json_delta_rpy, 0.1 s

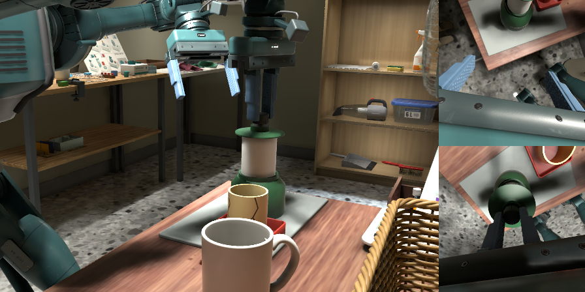R 529 13 181, 0 1 -100, -57 -82 -1, 25. L 411 146 194, 32 -38 -87, -76 -65 0, 109. Camera 618 -770 318, -19 95 -24, 98 20 2

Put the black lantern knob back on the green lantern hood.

{"right": {"position": {"x": 0.1, "y": 0.5, "z": -0.1}, "rotation": {"roll": -0.1, "pitch": 0.2, "yaw": -12.2}, "grip": 0.17}}
